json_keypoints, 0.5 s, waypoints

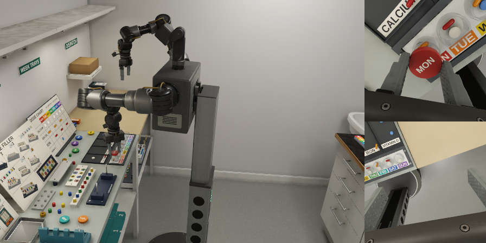R 484 -448 1287, 0 0 -100, 0 -100 0, 110. L 403 -9 968, 0 0 -100, -75 -66 0, 42. Base. Camera -251 1592 1932, 15 -90 -41, -98 -19 5
{"right": {"points": [484.1, -447.6, 1406.9, 484.2, -382.5, 1287.0, 484.1, -512.5, 1286.9]}, "left": {"points": [402.7, -9.0, 1087.5, 379.6, -29.1, 967.4, 426.2, 11.8, 967.6]}, "base": [0.0, 0.0, 0.000]}

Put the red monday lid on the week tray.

{"right": {"points": [484.4, -445.7, 1407.4, 484.5, -380.7, 1287.4, 484.3, -510.7, 1287.4]}, "left": {"points": [401.2, -10.1, 1079.9, 382.0, -27.3, 959.9, 420.9, 6.9, 959.9]}, "base": [0.1, 0.0, 0.000]}
